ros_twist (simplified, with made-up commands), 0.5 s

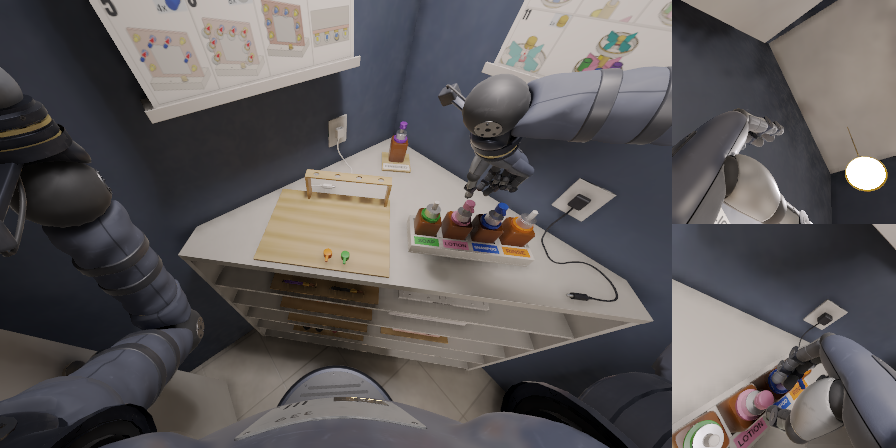R 470 -319 1058, 0 1 -100, 31 -95 -1, 24, tips 15 28 124, 24 66 126, 7 68 125, -9 40 63, -22 39 57. L 345 217 1436, 32 -63 70, 20 -68 -71, 96, tips 15 12 123, 21 -106 124, 4 -106 125, -13 -107 122, -28 -104 102. Camera 127 -5 1394, 62 -3 -78, -4 -100 0

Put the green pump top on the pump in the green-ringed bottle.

right_twist: {linear: {x: -0.035, y: 0.193, z: -0.042}, angular: {x: 0.00, y: -0.01, z: 0.06}}
right_gripper: {position: 0.032}
right_thumb: {thumb_x: 0.000, thumb_y: -0.002, thumb_z: 0.000}
right_index: {index_x: 0.000, index_y: 0.000, index_z: 0.000}
right_middle: {middle_x: 0.000, middle_y: 0.000, middle_z: 0.000}
right_ring: {ring_x: -0.002, ring_y: -0.001, ring_z: 0.000}
right_little: {little_x: 0.000, little_y: 0.000, little_z: 0.002}
left_twist: {linear: {x: -0.001, y: 0.001, z: 0.000}, angular: {x: 0.00, y: 0.00, z: 0.00}}
left_gripper: {position: 0.096}
left_thumb: {thumb_x: 0.000, thumb_y: 0.000, thumb_z: 0.000}
left_index: {index_x: 0.000, index_y: 0.000, index_z: 0.000}
left_middle: {middle_x: 0.000, middle_y: 0.000, middle_z: 0.000}
left_ring: {ring_x: 0.000, ring_y: 0.000, ring_z: 0.000}
left_little: {little_x: 0.000, little_y: 0.000, little_z: 0.000}
